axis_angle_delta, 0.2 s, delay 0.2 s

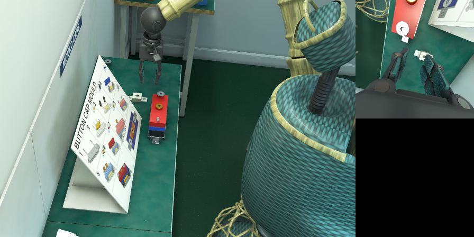R 631 -95 124, -1 1 -100, 91 41 0, 40. Camera 86 1070 1099, 25 -70 -67, -90 -42 10

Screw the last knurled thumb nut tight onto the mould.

position: 5.4 -2.9 -0.4; rotation: 0.00 -0.01 1.00 42.6; gripper: 4.6
